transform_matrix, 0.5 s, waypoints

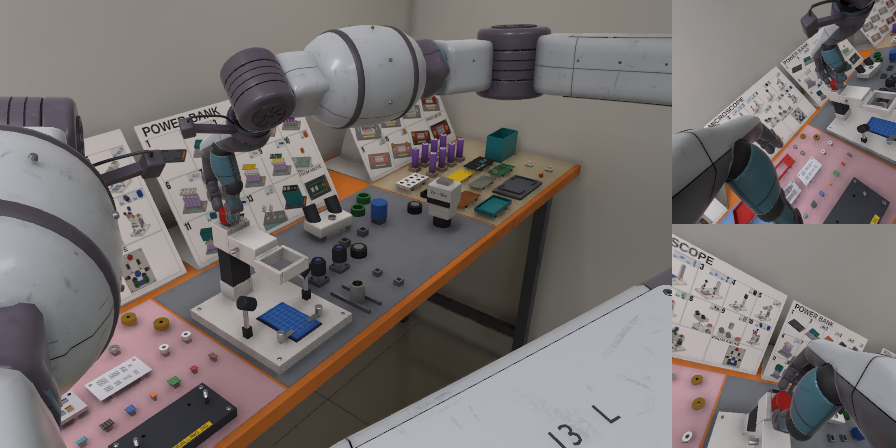R 831 132 192, 3 1 -100, 93 -36 3, 31, tips 22 33 153, 31 85 154, 6 84 155. L 726 420 224, 0 0 -100, -94 34 0, 119, tips 22 14 152, 30 -130 154, 6 -130 154. Base. Camera 129 645 608, 59 -66 -47, -75 -66 -2
right matrix: 0.357 0.933 0.033 0.831 0.934 -0.358 0.007 0.132 0.019 0.028 -0.999 0.192; gripper: 0.031; thumb: 0.022 0.033 0.153; index: 0.031 0.085 0.154; middle: 0.006 0.084 0.155
left matrix: -0.336 -0.942 -0.003 0.726 -0.942 0.336 0.000 0.420 0.001 0.003 -1.000 0.224; gripper: 0.119; thumb: 0.022 0.014 0.152; index: 0.030 -0.130 0.154; middle: 0.006 -0.130 0.154
base: 0.000 0.000 0.000

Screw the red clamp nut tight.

right matrix: -0.525 0.851 0.024 0.829 0.851 0.524 0.018 0.129 0.003 0.030 -1.000 0.191; gripper: 0.036; thumb: 0.022 0.030 0.153; index: 0.031 0.087 0.154; middle: 0.006 0.086 0.155
left matrix: -0.336 -0.942 -0.003 0.725 -0.942 0.336 0.001 0.419 0.000 0.003 -1.000 0.224
